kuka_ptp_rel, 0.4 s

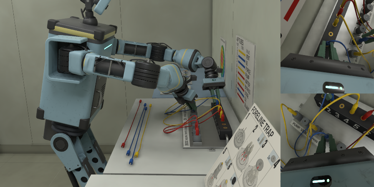R joints 97 24 -103 98 56 -44 43, 523 14 72, 41 45 -79, 73 -68 -1, 12. L joints 92 21 -89 49 116 -58 -62, 647 98 78, 13 -60 -79, -98 -20 -1, 12. Torso joints 487. Base. Camera 461 -1526 570, -12 96 -26, 99 11 -5

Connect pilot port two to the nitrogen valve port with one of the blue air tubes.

R: PTP_REL {A1 -0.74, A2 -0.97, A3 -0.45, A4 -2.20, A5 1.60, A6 0.01, A7 -1.40}
R: GRIP(0.3)
L: PTP_REL {A1 -0.85, A2 -1.69, A3 -0.09, A4 -3.07, A5 -0.67, A6 -0.61, A7 -0.83}
L: GRIP(0.3)
SET_torso({t1 -0.8})
